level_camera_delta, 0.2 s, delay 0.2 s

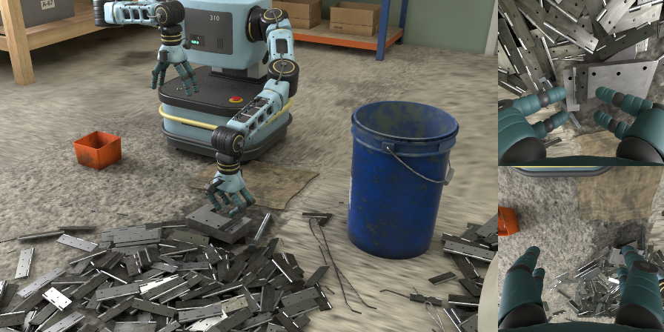R -228 543 1579, 0 100 0, 87 0 -49, 112, tips 19 -66 131, 19 66 131, -19 66 131, -19 -66 131. L -56 806 1278, 0 100 0, -77 0 63, 33, tips 19 24 109, 19 -25 109, -19 -25 109, -19 25 109. Camera 909, 0 46 89, 100 0 0

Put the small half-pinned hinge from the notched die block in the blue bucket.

R500500500 L502544499499500500501t500500500i500500500m500500500r500500500
